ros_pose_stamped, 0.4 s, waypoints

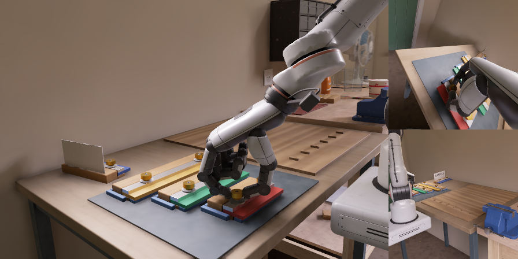R 305 382 35, 0 -1 -100, 87 49 -1, 7, tips 23 46 155, 26 85 156, 9 63 98, -14 58 88, -31 58 79. Camera -38 858 317, 67 -71 -24, -73 -68 -4
pose: {position: {x: 0.3055, y: 0.3821, z: 0.0347}, orientation: {x: 0.503, y: 0.865, z: -0.005, w: 0.001}}
gripper: {position: 0.0069}
thumb: {thumb_x: 0.0229, thumb_y: 0.0455, thumb_z: 0.1549}
index: {index_x: 0.0262, index_y: 0.0847, index_z: 0.1562}
middle: {middle_x: 0.0091, middle_y: 0.0628, middle_z: 0.0983}
ring: {ring_x: -0.0139, ring_y: 0.0580, ring_z: 0.0881}
little: {little_x: -0.0306, little_y: 0.0580, little_z: 0.0794}

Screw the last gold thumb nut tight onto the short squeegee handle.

pose: {position: {x: 0.3052, y: 0.3829, z: 0.0351}, orientation: {x: 0.503, y: 0.864, z: -0.005, w: 0.001}}
gripper: {position: 0.0155}
thumb: {thumb_x: 0.0224, thumb_y: 0.0401, thumb_z: 0.1550}
index: {index_x: 0.0283, index_y: 0.0906, index_z: 0.1562}
middle: {middle_x: 0.0091, middle_y: 0.0628, middle_z: 0.0977}
ring: {ring_x: -0.0139, ring_y: 0.0580, ring_z: 0.0878}
little: {little_x: -0.0301, little_y: 0.0581, little_z: 0.0790}
